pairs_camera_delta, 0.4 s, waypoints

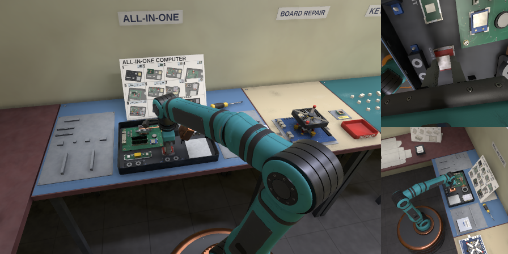R -97 92 1048, -3 76 65, -21 -64 74, 25. Camera 786, 3 -76 -65

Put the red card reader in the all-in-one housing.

position x=-1 y=+5 z=+5 grip=-25
